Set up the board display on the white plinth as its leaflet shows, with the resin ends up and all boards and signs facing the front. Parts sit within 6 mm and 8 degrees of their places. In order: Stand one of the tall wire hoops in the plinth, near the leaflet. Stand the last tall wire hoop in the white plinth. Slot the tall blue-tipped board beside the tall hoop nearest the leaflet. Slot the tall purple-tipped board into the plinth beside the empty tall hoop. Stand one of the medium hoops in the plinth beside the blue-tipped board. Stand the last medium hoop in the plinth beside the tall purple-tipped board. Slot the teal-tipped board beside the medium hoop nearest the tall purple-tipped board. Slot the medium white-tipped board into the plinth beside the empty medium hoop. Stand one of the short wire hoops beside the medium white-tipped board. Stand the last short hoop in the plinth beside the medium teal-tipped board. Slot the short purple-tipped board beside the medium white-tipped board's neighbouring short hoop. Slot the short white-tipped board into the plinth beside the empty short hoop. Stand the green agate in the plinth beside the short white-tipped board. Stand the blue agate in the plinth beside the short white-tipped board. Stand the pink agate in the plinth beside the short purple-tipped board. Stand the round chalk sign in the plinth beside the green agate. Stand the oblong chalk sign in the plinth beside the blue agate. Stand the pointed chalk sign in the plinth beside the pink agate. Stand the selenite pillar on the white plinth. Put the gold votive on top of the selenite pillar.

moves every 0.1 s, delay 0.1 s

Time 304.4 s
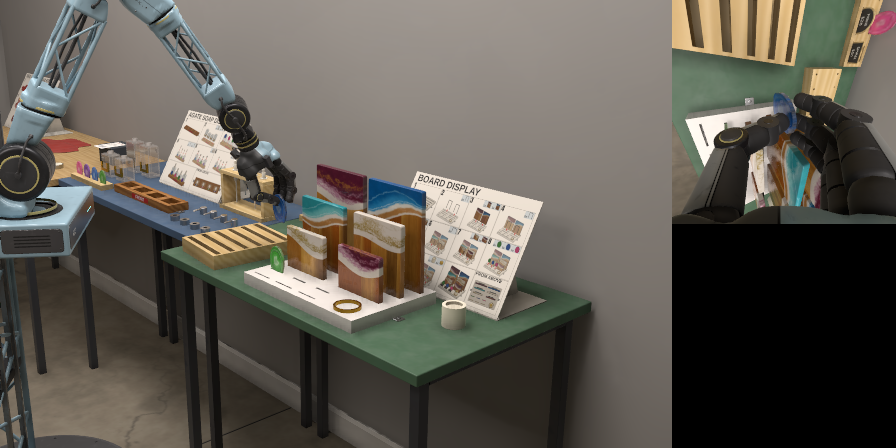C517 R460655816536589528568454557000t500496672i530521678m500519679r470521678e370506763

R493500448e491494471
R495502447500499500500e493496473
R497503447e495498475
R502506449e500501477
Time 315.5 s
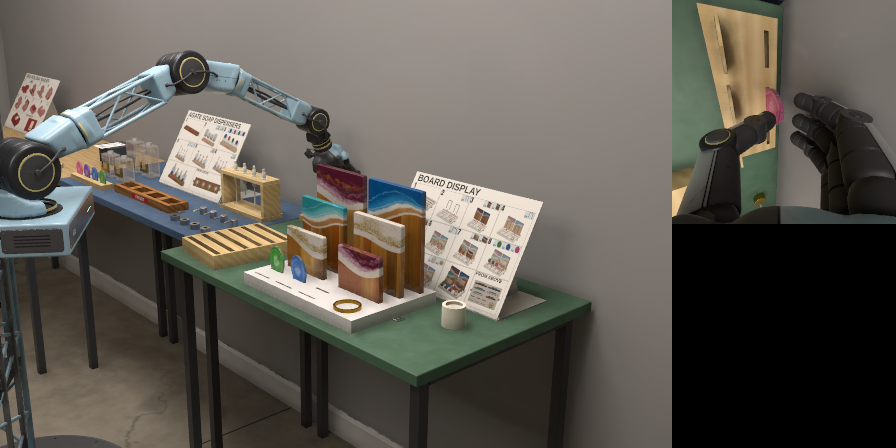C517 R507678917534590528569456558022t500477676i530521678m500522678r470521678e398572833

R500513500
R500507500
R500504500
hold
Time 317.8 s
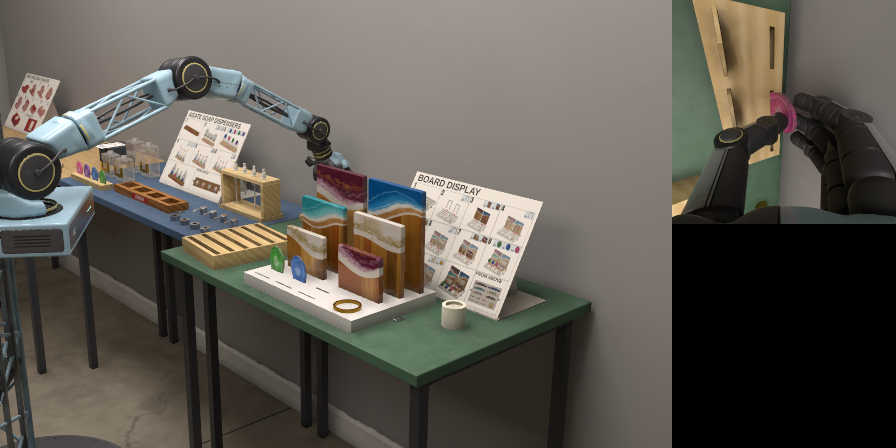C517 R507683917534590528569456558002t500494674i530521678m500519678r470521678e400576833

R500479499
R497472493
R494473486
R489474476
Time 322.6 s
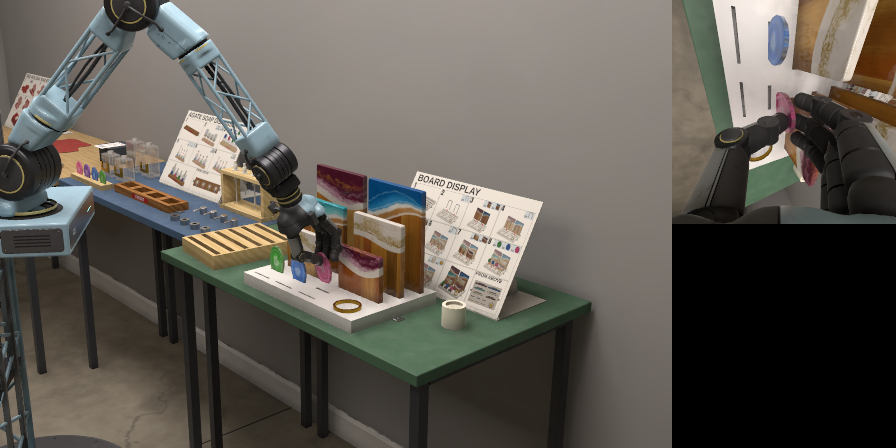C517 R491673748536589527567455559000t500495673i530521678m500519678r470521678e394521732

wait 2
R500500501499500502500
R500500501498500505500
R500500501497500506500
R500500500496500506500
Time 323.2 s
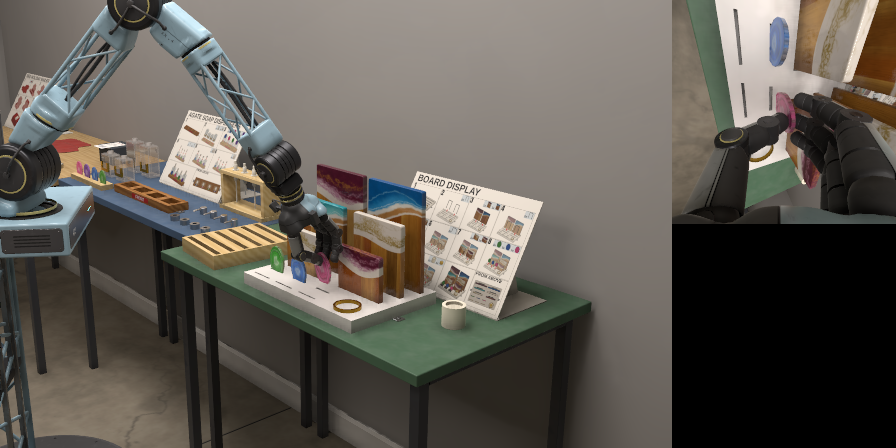C517 R491673749532591525569459560000t500495673i530521678m500519678r470521678e395521736

R500499499496501505500
R500499500497501504500
hold
hold
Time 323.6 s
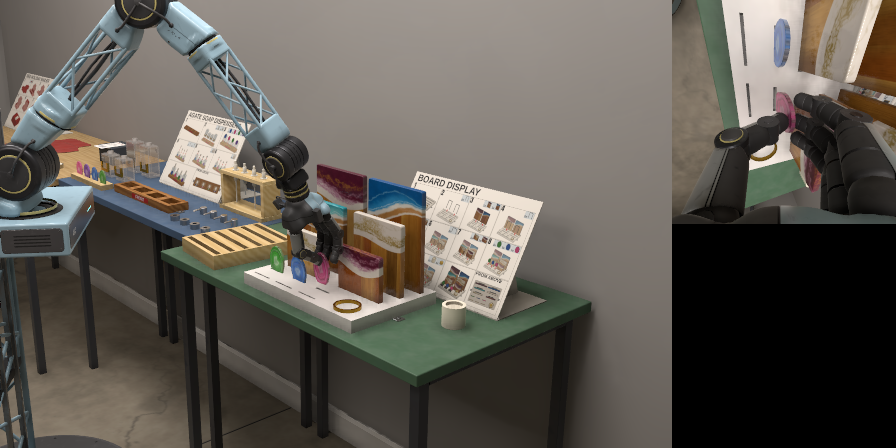C517 R491673748527594521572466561000t500495673i530521678m500519678r470521678e396522745

hold
R500503500
R501508500499500501500
R502510500
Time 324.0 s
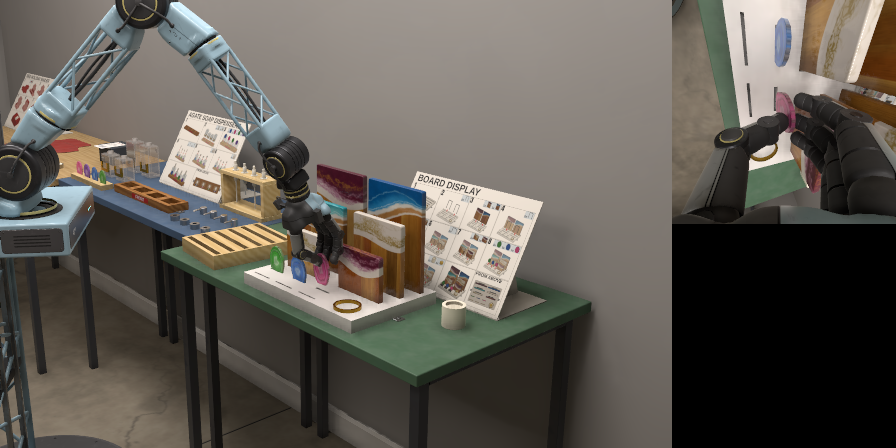C517 R491674748526594521572466561000t500495673i530521678m500519678r470521678e397522745

R502508501499500501500
R500504500499500501500
R500503500
hold
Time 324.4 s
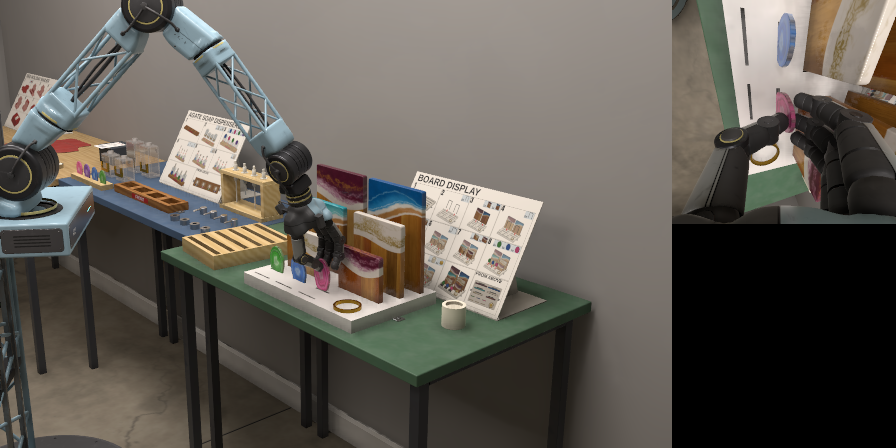C517 R491677749525595520572469561000t500495673i530521678m500519678r470521678e399524747

R500501500
hold
R499501499
R498501499
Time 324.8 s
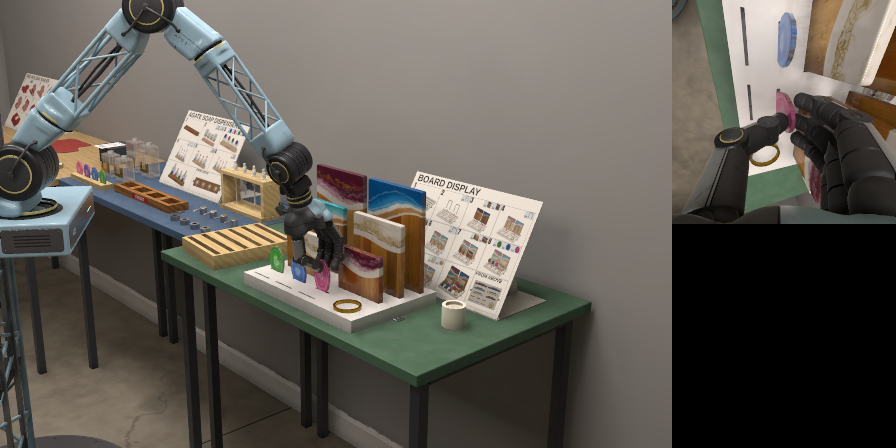C517 R491678749525595519572469561000t500495673i530521678m500519678r470521678e400525747

R497501498
R497501498
R497501497
R498501497
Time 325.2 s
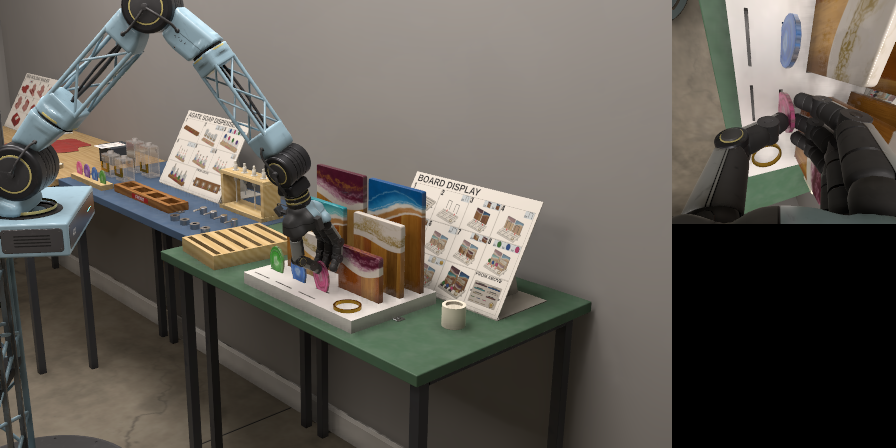C517 R490678748525595520572469561000t500495673i530521678m500518678r470521678e399525746

R498501498
R498501499
R499500499
hold
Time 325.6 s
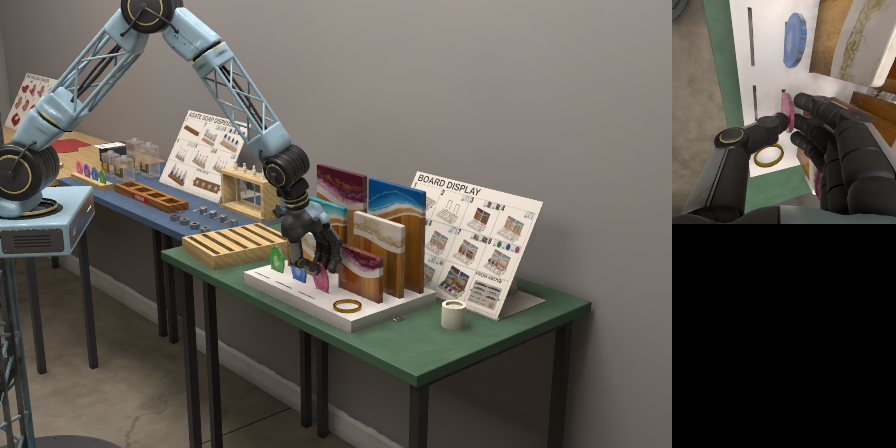C517 R490679747525595520572469561000t500495673i530521678m500518678r470521678e399525745

hold
hold
R501500501
R502500502
R503500503
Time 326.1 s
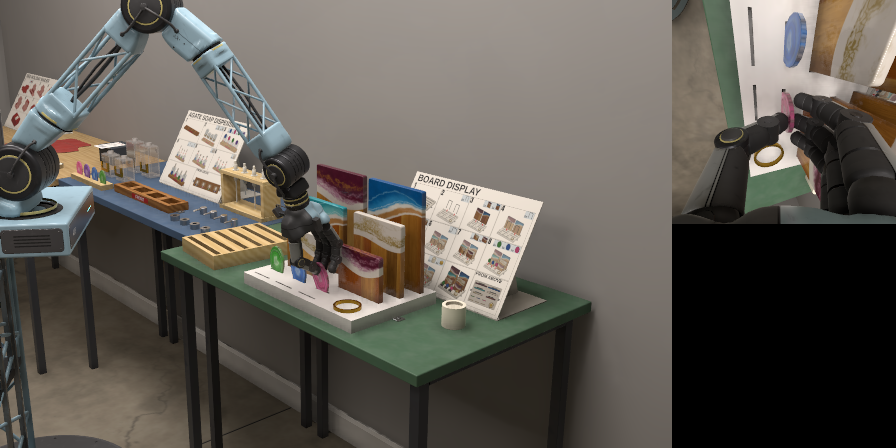C517 R490679747525595520572469561000t500495673i530521678m500518678r470521678e399525745

R503500503
R503501502
R502503500
R500505500
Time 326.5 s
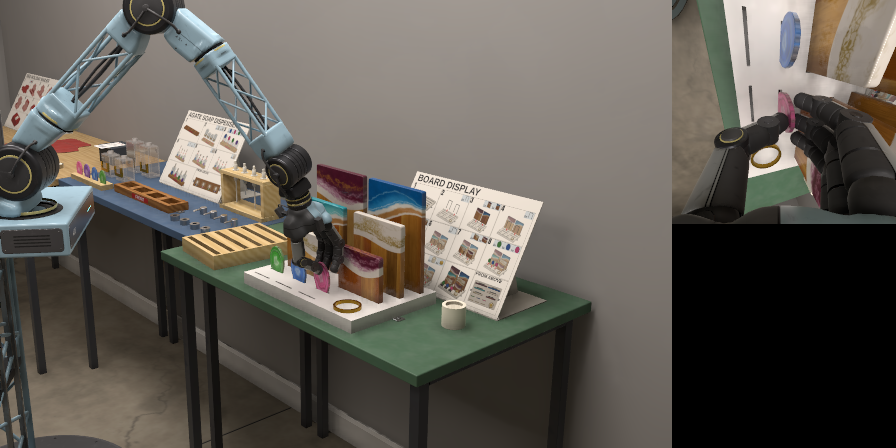C517 R491679748524595519572469561000t500495673i530521678m500518678r470521678e400525746

R500505500
R500505500
hold
R500499500
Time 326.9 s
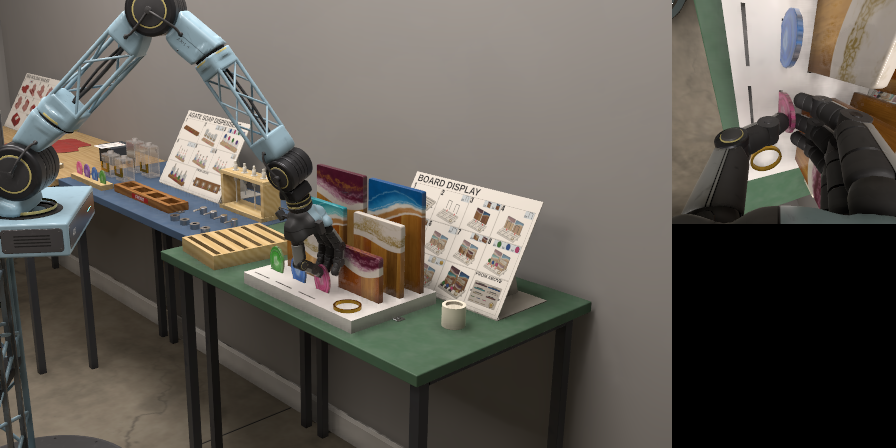C517 R491681748525595519572469561000t500496673i530521678m500519678r470521678e401526745

hold
hold
hold
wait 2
Rt500497501m500492497
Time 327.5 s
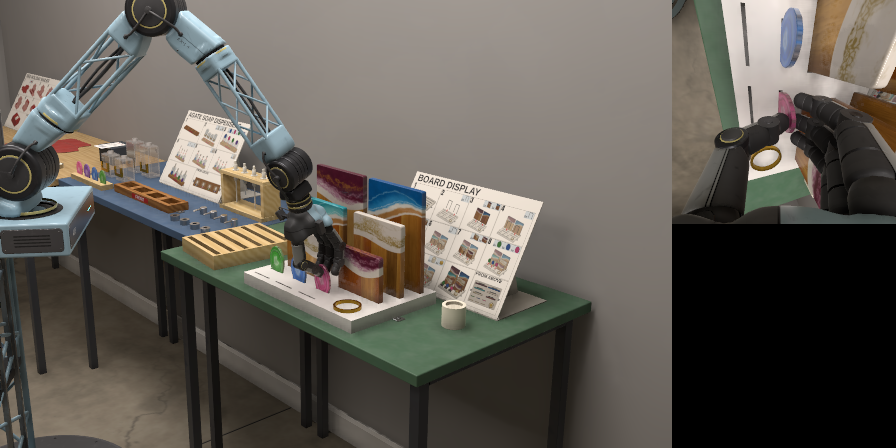C517 R491681748525595519572469561000t500496673i530521678m500519678r470521678e401526746

R499499500t500499500m500499500
Ri500501500m500501500r500501500
hold
Rt500500499i500502500m500501500r500502500
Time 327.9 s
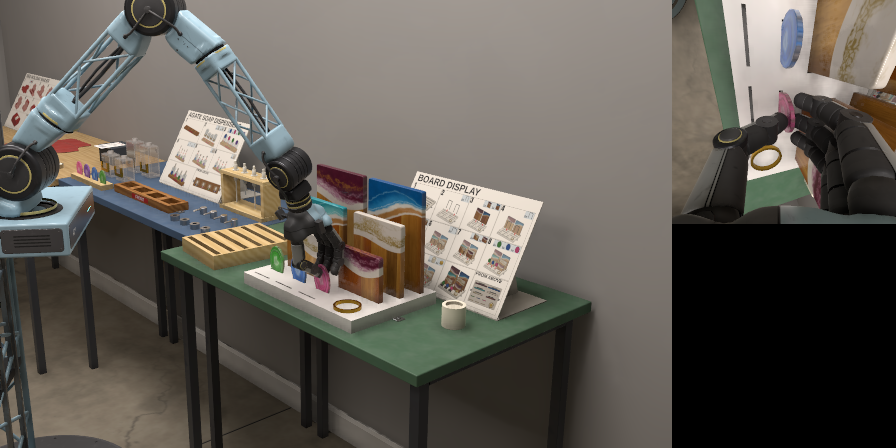C517 R491680748525595519572469561004t500494673i530521678m500520679r470522678e401526746

Ri500502500m500501500r500502500
Rt500496500i500505500m500504500r500505500
Rt500488502i500504500m500505499r500504500
Rt500486502i500502500m500503499r500502500
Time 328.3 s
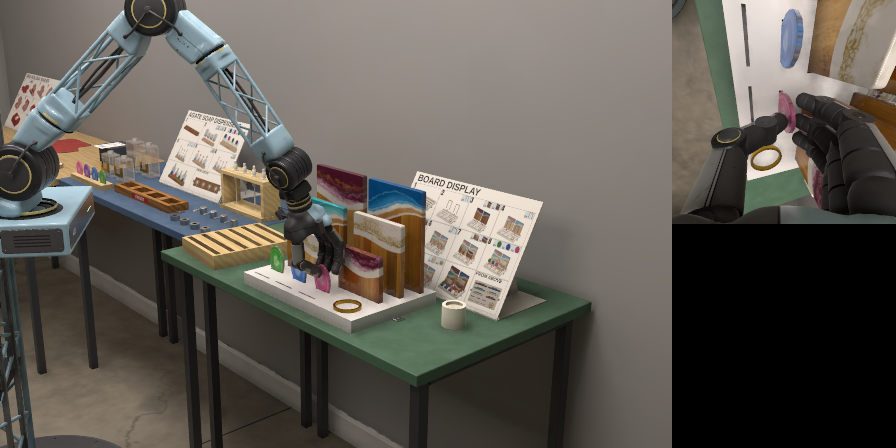C517 R491680748525595519572469561008t500492673i530525678m500523679r470525678e401526746

Rt500488502i500499500m500500499r500499500
R500499500t500493502i500499500r500499500
R500493499i500496500m500496500r500496500
R498485498i500495500r500495500
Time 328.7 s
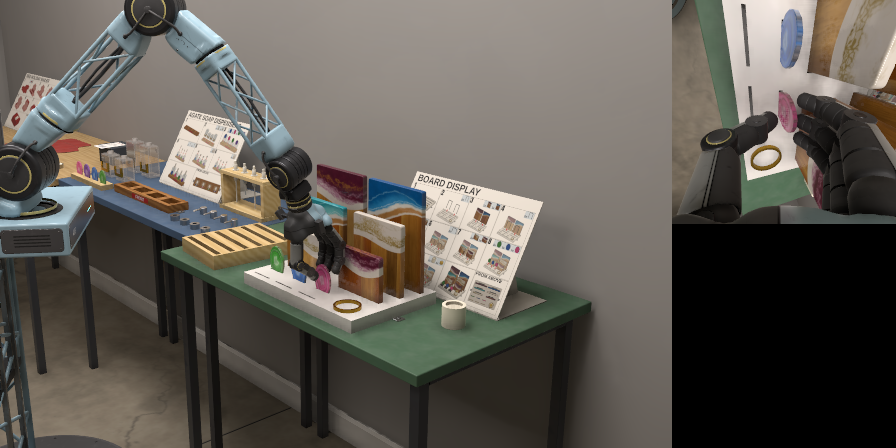C517 R491680748524595519572469561022t500479675i530525678m500524678r470525678e401526746

R496478500i500495500m500496500
R494475503t500502499i500499500m500501500r500499500
R492475511t500499500i500499500m500499500r500499500
R490475520t500499500i500499500r500498500
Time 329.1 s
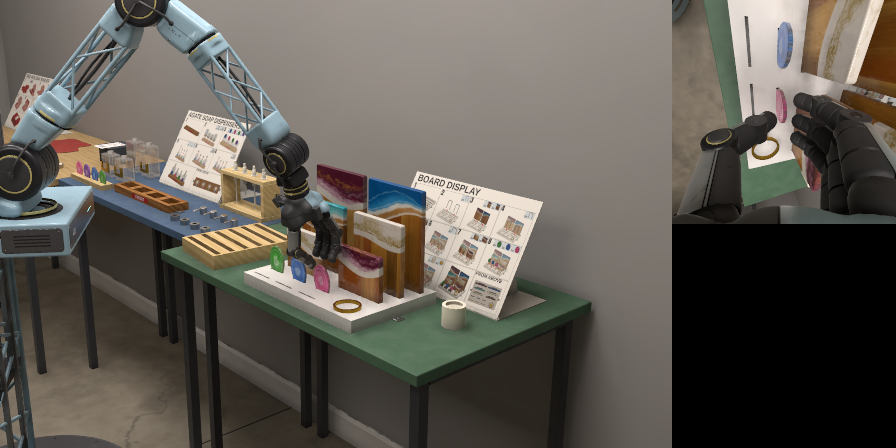C517 R489671749525595519572468561020t500479676i530521678m500521678r470521678e396521747

R487475531499500501500t500499500
R484475539r500499500
R482475544
R483475545499499501500
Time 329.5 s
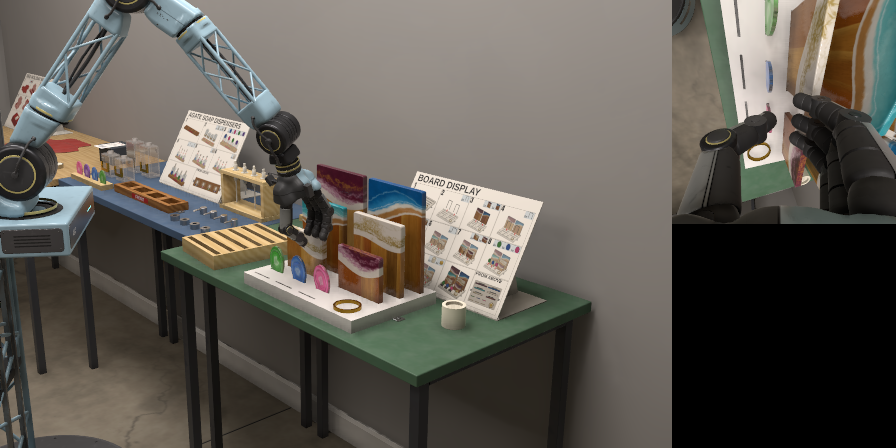C517 R484660763524595519573469562019t500478676i530520678m500520678r470520678e386514755

R484475546499499502500
R485475547e475489526
R485476547499500502500
R485477548
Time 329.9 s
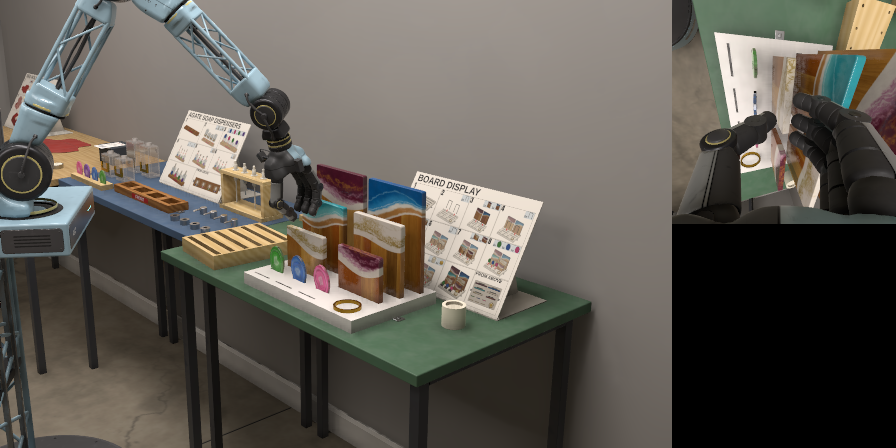C517 R477650782523596518573471562019t500478676i530520678m500520678r470520678e375508765

R486480549499500502500
R488483550
R490489552499499502500
R491495554
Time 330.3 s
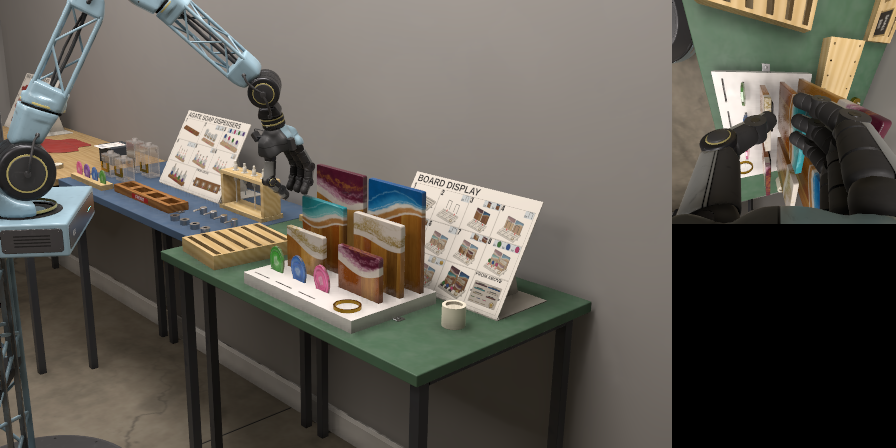C517 R471642803521596517573473562019t500478676i530520678m500520678r470520678e367506773

R495501554499500501500
R498505554499500501500
R503510554499500502500e510515533
R507515553499500502500
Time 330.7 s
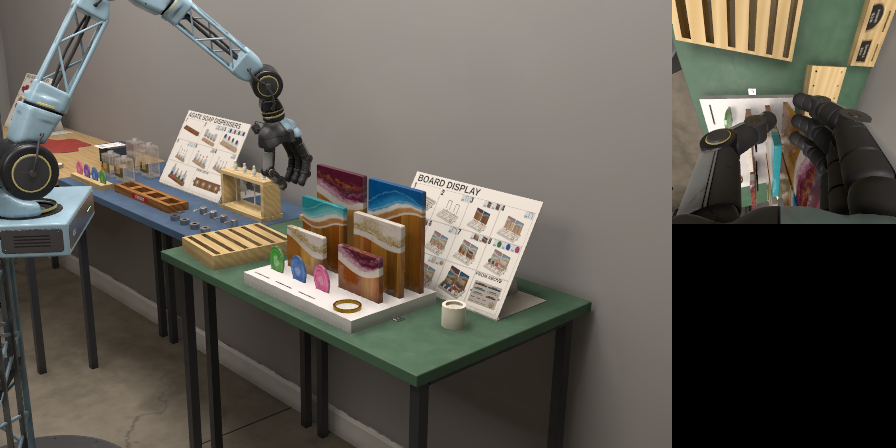C517 R469643826519597515574476563019t500478676i530520678m500520678r470520678e367508783

R511518551499499501500
R514520549499499500500
R516520548500500501500
R517522548500500501500
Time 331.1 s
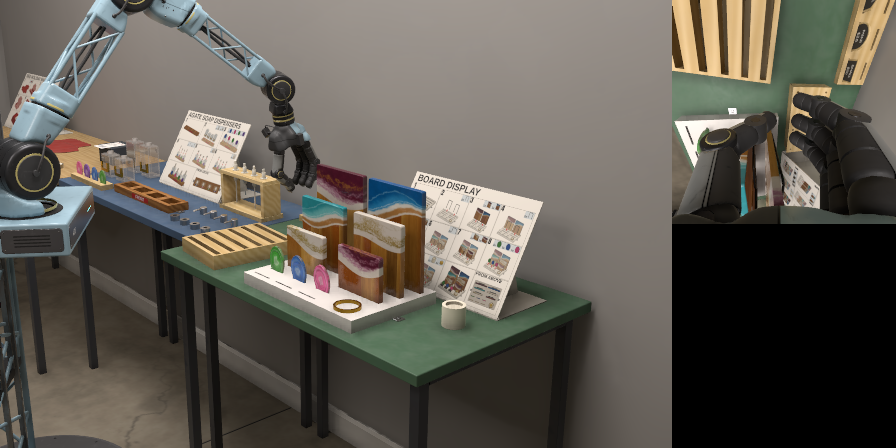C517 R474650847516598513574479564019t500478676i530520678m500520678r470520678e374517798

R518522547
R517522547499500500500
R516521548
R516522548500499500500e515538532
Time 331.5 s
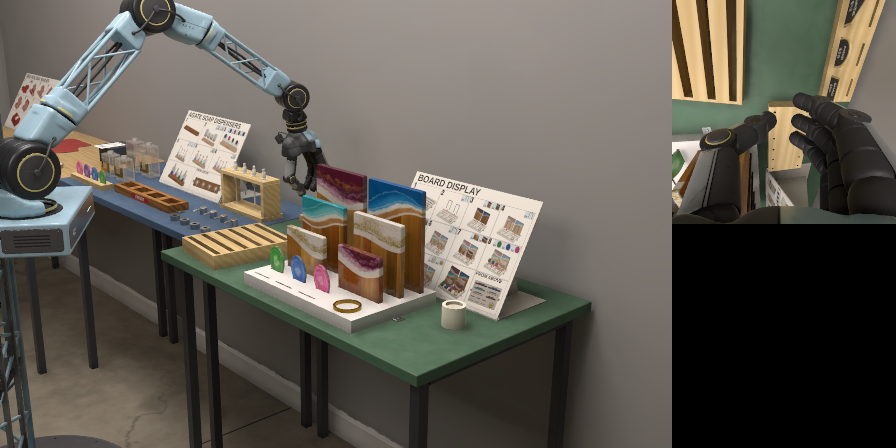C517 R481659868514598512574482564019t500478676i530520678m500520678r470520678e382531811

R516521548500499501500
R516520548
R516520548
R515520546
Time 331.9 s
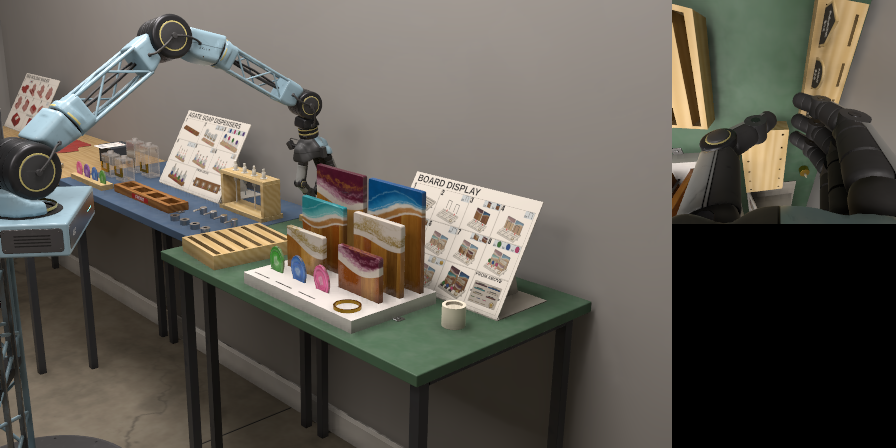C517 R488668888512599511574484565019t500478676i530520678m500520678r470520678e389549824

R514519541
R512518534500500500500
R509516524
R507514516501500499500
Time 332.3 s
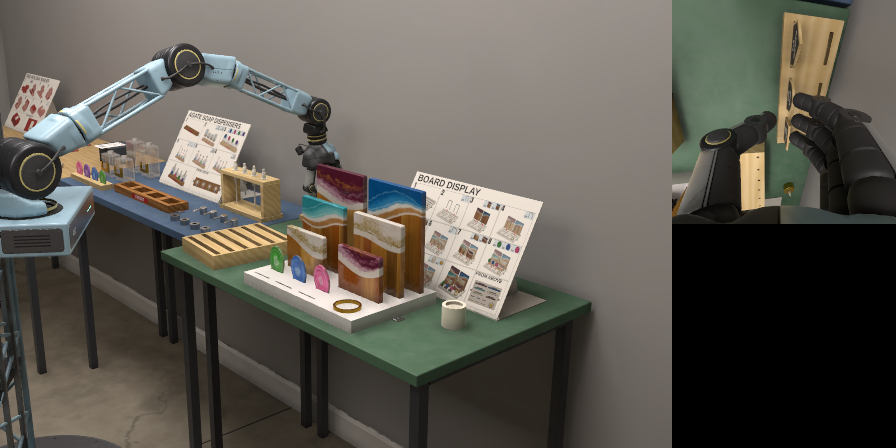C517 R494676904512599510574485565019t500478676i530520678m500520678r470520678e396568833

R504511509
R502507504
hold
R500501499
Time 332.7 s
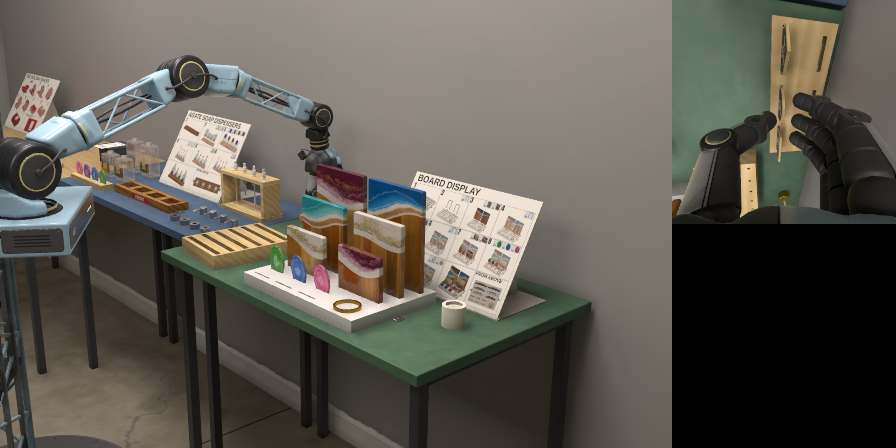C517 R495680908513599511574483565019t500478676i530520678m500520678r470520678e398576835

hold
hold
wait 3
R500499499
hold
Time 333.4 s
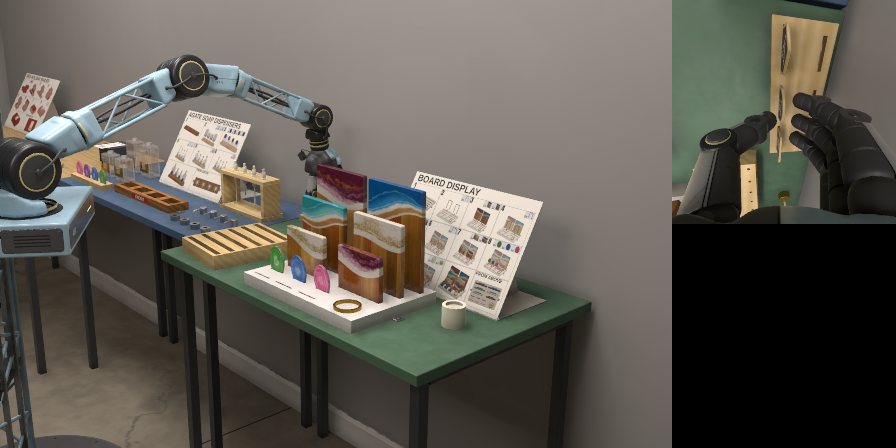C517 R495680908513599511574483565019t500478676i530520678m500520678r470520678e398576835

hold
hold
R500508500
R500515500500501500500
R500519500
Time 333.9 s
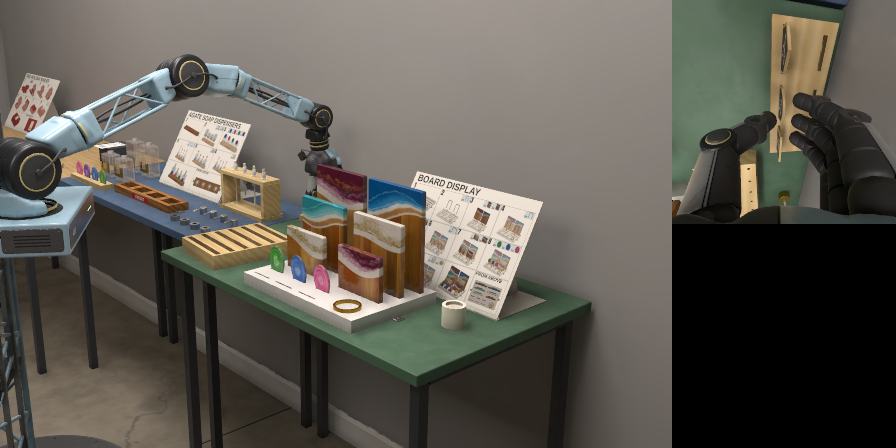C517 R495681907513599511574483565019t500478676i530520678m500520678r470520678e398576835

R500515500
R500511499
R500507499
R500503500
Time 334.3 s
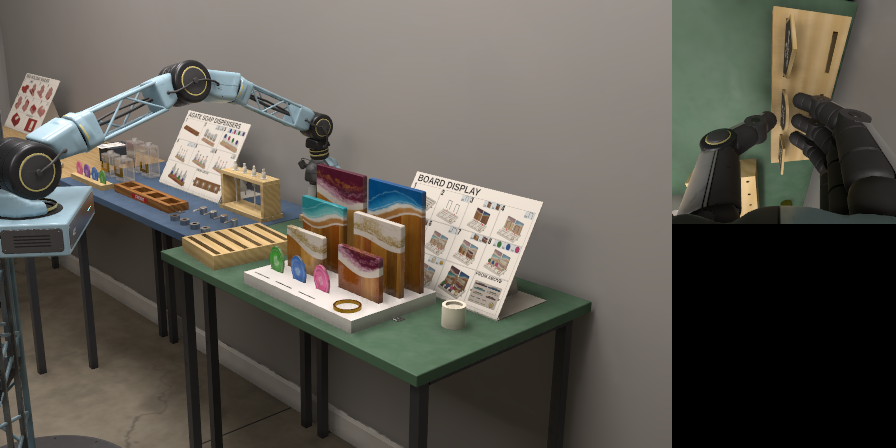C517 R495688907513599511575483564019t500478676i530520678m500520678r470520678e399580836

hold
hold
R500500500
Rt500512499m500494500
Rm500491498
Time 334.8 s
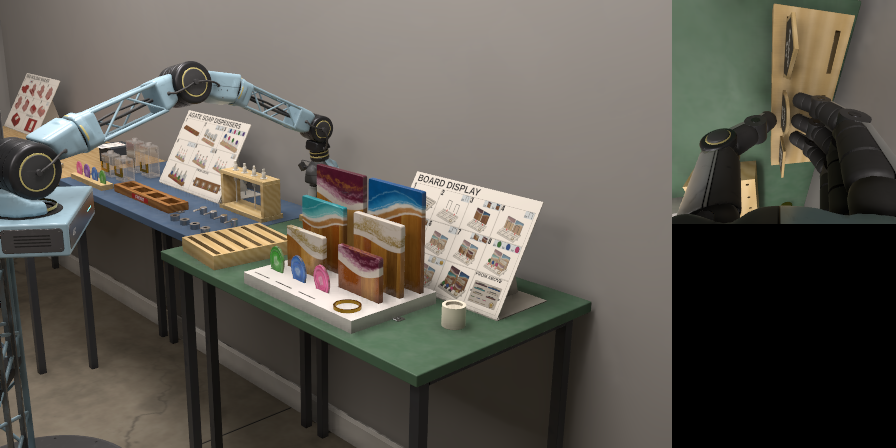C517 R495689907513599511575483564019t500478676i530520678m500520678r470520678e399580836

Rt500512498m500490497
Rm500490497
Rt500505499m500491497
Rt500507498m500491497
